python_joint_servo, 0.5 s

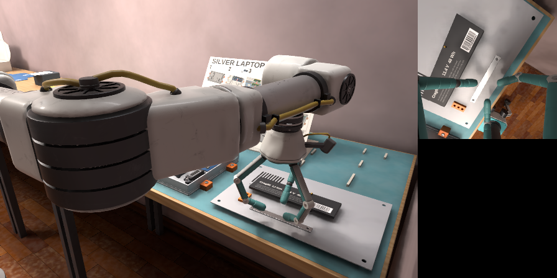R joints 81 98 -74 85 -88 90 -10, 393 -641 21, 0 0 -100, -100 5 0, 46, tips 0 -29 168, 25 14 168, -25 15 168. Torso joints 263. Base. Camera -113 -816 418, 76 52 -39, 56 -83 -1
arm.servo_j([1.406, 1.708, -1.291, 1.477, -1.541, 1.570, -0.178])
arm.gripper.move(0.046)
arm.move_thumb(0.000, -0.029, 0.168)
arm.move_index(0.025, 0.014, 0.168)
arm.move_middle(-0.025, 0.015, 0.168)
torso.move(0.263)
base.move(0.000, 0.000, 0.000)

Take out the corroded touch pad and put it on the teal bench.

arm.servo_j([1.427, 1.663, -1.187, 1.668, -1.565, 1.694, 0.342])
arm.gripper.move(0.064)
arm.move_thumb(0.000, -0.038, 0.189)
arm.move_index(0.033, 0.019, 0.188)
arm.move_middle(-0.033, 0.019, 0.189)
